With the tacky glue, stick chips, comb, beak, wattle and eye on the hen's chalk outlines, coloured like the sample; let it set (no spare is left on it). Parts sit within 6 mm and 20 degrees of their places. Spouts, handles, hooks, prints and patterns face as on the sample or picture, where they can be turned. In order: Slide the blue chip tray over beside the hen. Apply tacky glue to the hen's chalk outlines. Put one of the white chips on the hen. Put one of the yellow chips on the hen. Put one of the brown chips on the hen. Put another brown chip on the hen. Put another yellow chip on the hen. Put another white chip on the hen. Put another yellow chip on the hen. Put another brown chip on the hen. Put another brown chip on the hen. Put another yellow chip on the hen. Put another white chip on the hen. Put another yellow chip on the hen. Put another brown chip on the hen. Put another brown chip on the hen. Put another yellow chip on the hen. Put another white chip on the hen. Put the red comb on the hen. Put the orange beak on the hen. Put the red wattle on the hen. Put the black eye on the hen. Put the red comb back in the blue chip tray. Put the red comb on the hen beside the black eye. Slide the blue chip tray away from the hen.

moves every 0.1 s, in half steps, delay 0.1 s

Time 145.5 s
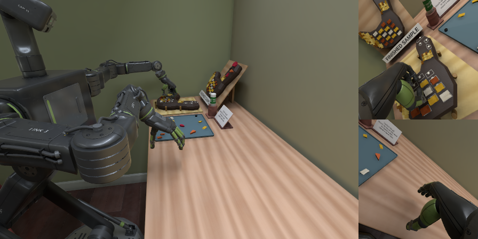C524 R490596402500600500600500508088t515495624i521598625m504598626r488599622l472599605e469551322 L486599557486599500401486500010t518471606i518436608m506456569r490458560l478459555e403546529

L571498393500536493500r500501505
L568500392498536494500m500500502l500500502
L568502392497536495500m500500502
L566504393495536493500l501501502
L566506393497536492500r500500501
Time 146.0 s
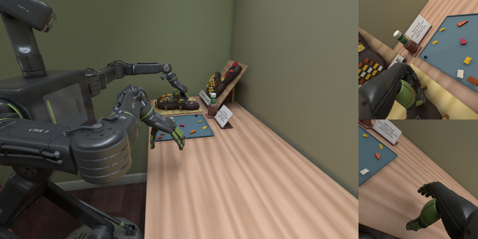C524 R490596402500600500600500508088t515495624i521598625m504598626r488599622l472599605e469551322 L506600529492600502406491533010t518470606i517435608m506456574r490460565l478460559e416547528

L566508393497536492500
L563508399497534495500
L558508406497532495500e575504478
L550506422497526495500e565500478
L539502438497520495500
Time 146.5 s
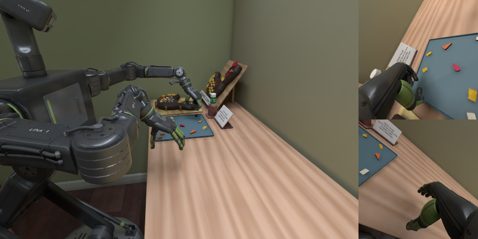C524 R491596402500600500600500508088t515495624i521598625m504598626r488599622l472599605e469550322 L524602502498600501421497562010t518470606i517435608m506456574r490460566l479461559e436549523

L524500458498514497500
L513498473499510498500
L505498487
hold
hold
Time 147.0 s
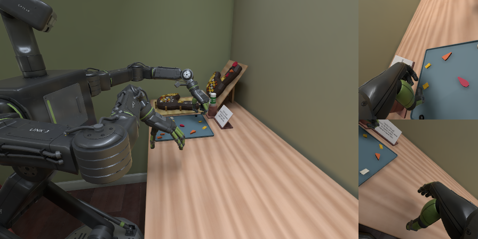C524 R490596402500600500600500508088t515495624i521598625m504598626r488599622l472599605e469550322 L530603493499600500428500569010t518470606i517435608m506456574r490460566l479461559e441549520

hold
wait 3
L499514498500492500500
L500532497500484500500
L502544496500482497500
L502546496500482497500
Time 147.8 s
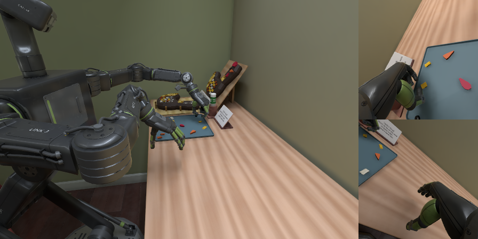C524 R490596402500600500600500508088t515495624i521598625m504598626r488599622l472599605e469550322 L530608493499600500422500563010t518470606i517435608m506456574r490460566l479461559e441550520

L499538496
L498524497502496499500
L499512498
L499506498t500495500i501505500
L497504500500500500500
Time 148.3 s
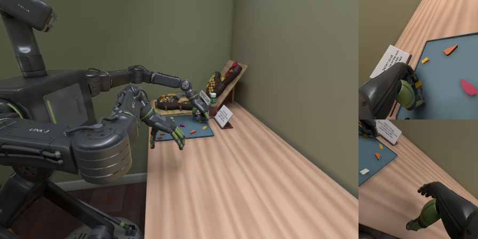C524 R490596402500600500600500508088t515495624i521598625m504598626r488599622l472599605e469550322 L531616493500600500418500557008t518470606i518437607m506456574r490460566l479461559e441552520

hold
Li500504501
Lt500502499i500501500
L496504501t500499498i500503498m500500497r500500497l500500498
L496502501i500502498
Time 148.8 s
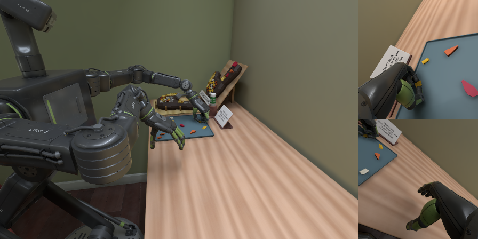C524 R490596402500600500600500508088t515495624i521598625m504598626r488599622l472599605e469550322 L531616493501600500418501557005t518468606i518441607m506456574r490460566l479461559e441553520

L494488502t500496499i500503500m500500497l501500497
L491474509501498502500m500500497r500500497
L481462531501492502500m500500497l501500498
L465456554502484503500i501504498m500500497r500500497l500500498
L452450577502478503500t501496499m500500497r500500497l500500498
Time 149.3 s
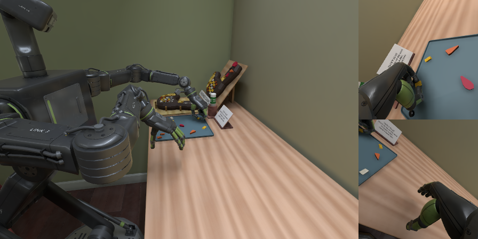C524 R491596402500600500600500508088t515495624i521598625m504598626r488599622l472599605e469550322 L527610500499600501415498552003t517466606i518441608m506456569r491460561l479461555e435550523

L444446590502476503500i501504498m500500497l500500498
L441450596503476505500
L441456596502476506500m500499498r499499498l500499499
L441470599502474506500
L437484601502472506500
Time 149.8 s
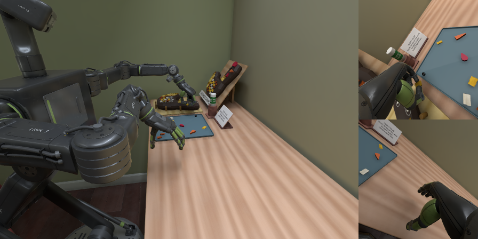C524 R490596402500600500600500508088t515495624i521598625m504598626r488599622l472599605e469550322 L511598526494600502405494531003t518466606i519441608m506455565r490459558l479460553e418547528

L435492605502472506500r500499499l500499499
L435494605502474506500e459502505
L437496604502474506500e468504503
L436498603502472506500e475502503
L440496598502474506500e484500502
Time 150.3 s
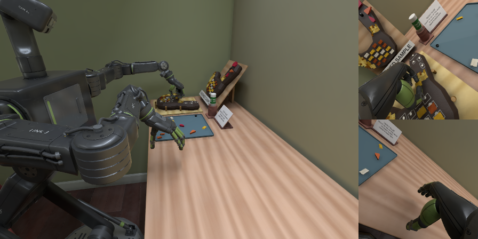C524 R490596402500600500600500508088t515495624i521598625m504598626r488599622l472599605e469551322 L495598553489599500401489508003t518466606i519441608m506455565r490458557l478459552e408547529

L444496590502478506500e494500502
L455498574502480506500e503500500
L463500558502484503500e506500501
L475502537502490503500e507502500
L485502520501494502500
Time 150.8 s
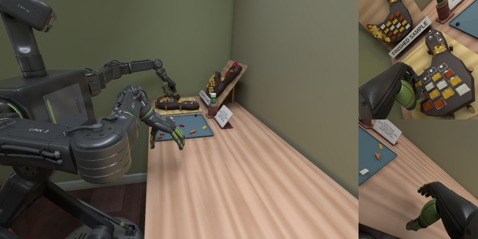C524 R490596402500600500600500508088t515495624i521598625m504598626r488599622l472599605e469551322 L482599574485599498402484488003t518466606i519441608m506455565r490458557l478459552e407547529

L493500507
hold
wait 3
L500496497
hold
hold
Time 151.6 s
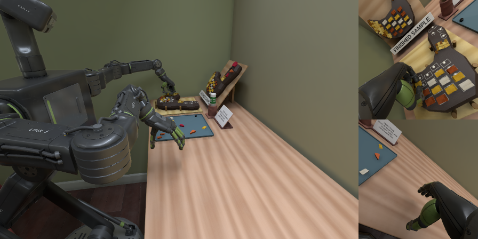C524 R490596402500600500600500508088t515495624i521598625m504598626r488599622l472599605e469551322 L481599576484599498402484487003t518466606i519441608m506455565r490458557l478459552e407547529

hold
L501510494
L500522493
L498520494
L498512497t500498499r500499500
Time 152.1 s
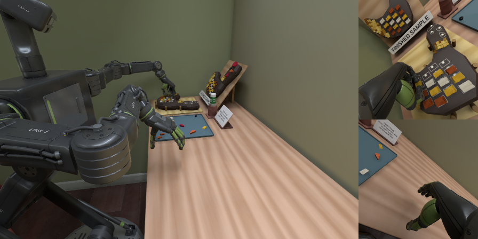C524 R490596402500600500600500508088t515495624i521598625m504598626r488599622l472599605e469551322 L481603575484599498402484487003t518466606i519441608m506455565r490458557l478459552e407547529

Lt500499500i500501500r500499500
Lt500501500i500499500r500501500
Lt500503500i500497500r500501500
L499500498
hold
